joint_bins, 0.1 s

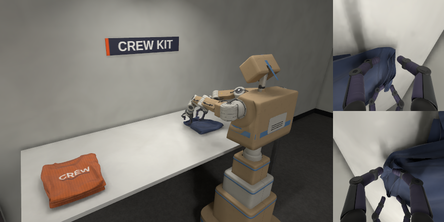R joints 86 -14 -132 22 -37 17 -29, 647 -70 836, 49 17 -86, -87 10 -48, 20, tips 0 -20 145, 0 16 146. L joints 86 -14 -132 21 -37 19 -29, 646 68 836, 48 -19 -86, 88 10 47, 40, tips 0 28 146, 0 -28 146. Torso joints 472. Base. Camera -679 1197 1633, 77 -52 -37, -56 -83 1

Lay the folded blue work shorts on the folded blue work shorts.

132 136 138 145 128 111 125 56 128 125 128 128 132 128 131 136 140 147 128 108 127 88 128 128 128 128 128 128 128 128 128 128
